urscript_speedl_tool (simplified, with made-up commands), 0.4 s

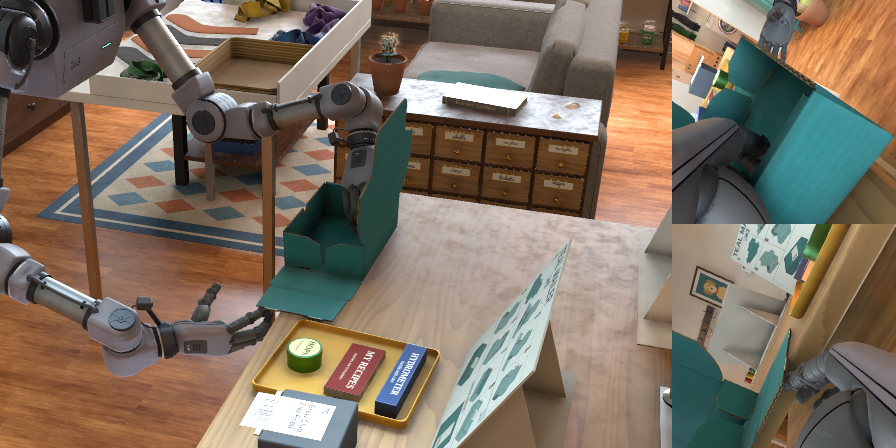R -148 948 1528, 51 -19 84, 86 15 -49, 96, tips 15 -9 124, 26 104 125, 5 104 125, -16 104 122, -39 98 106. L 87 919 1819, 36 93 -12, 38 -3 93, 73, tips 15 -3 124, 25 -91 125, 5 -91 125, -15 -91 122, -37 -91 108. Base. Camera 1781, 1 46 89, 100 -2 0

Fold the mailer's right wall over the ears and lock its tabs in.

right: speedl(in_tool([0.096, -0.003, 0.038, -0.17, -0.16, -0.06]), a=5)
right: rq_move(83)
right: set_thumb([0.000, 0.032, 0.000])
right: set_index([-0.003, -0.035, 0.001])
right: set_middle([0.000, -0.035, 0.000])
right: set_ring([0.003, -0.036, 0.000])
right: set_little([0.007, -0.031, 0.006])
left: speedl(in_tool([0.000, 0.000, 0.000, 0.00, 0.00, 0.00]), a=5)
left: rq_move(60)
left: set_thumb([0.000, 0.000, 0.000])
left: set_index([0.000, 0.000, 0.000])
left: set_middle([0.000, 0.000, 0.000])
left: set_ring([0.000, 0.000, 0.000])
left: set_little([0.000, 0.000, 0.000])
set_base([0.000, 0.000, 0.000])
